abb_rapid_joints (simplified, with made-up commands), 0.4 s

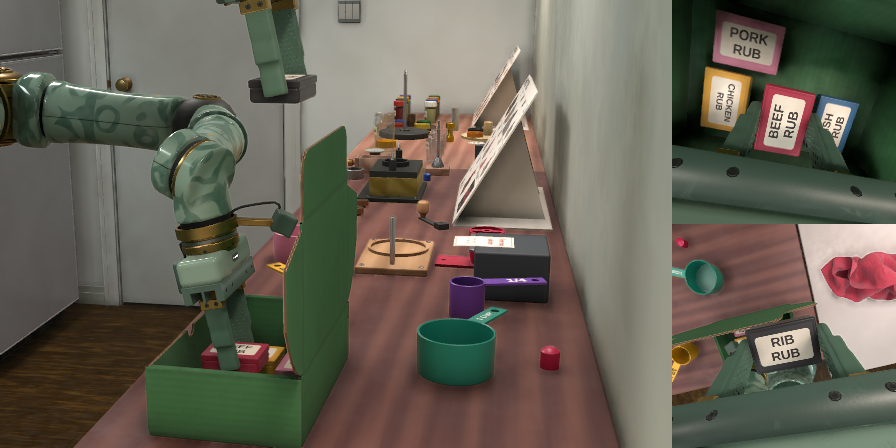R joints 135 9 -101 46 155 -126 80, 616 -125 364, 21 -2 -98, -1 -100 2, 66. L joints 96 9 -90 88 106 -105 112, 526 -15 51, 21 0 -98, 0 -100 0, 47. Torso joints 268. Base. Camera 841 -965 438, -20 95 -24, 98 21 0
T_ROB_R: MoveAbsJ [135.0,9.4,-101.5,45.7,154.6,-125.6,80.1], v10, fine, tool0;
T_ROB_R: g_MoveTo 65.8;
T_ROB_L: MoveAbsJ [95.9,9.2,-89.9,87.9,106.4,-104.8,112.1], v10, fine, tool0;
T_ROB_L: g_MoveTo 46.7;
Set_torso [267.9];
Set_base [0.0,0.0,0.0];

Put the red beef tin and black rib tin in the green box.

T_ROB_R: MoveAbsJ [134.9,9.4,-101.5,45.6,154.6,-125.6,80.1], v10, fine, tool0;
T_ROB_R: g_MoveTo 55.9;
T_ROB_L: MoveAbsJ [92.7,9.0,-91.0,87.0,102.2,-102.2,110.8], v80, fine, tool0;
T_ROB_L: g_MoveTo 61.7;
Set_base [-0.2,-0.3,0.0];
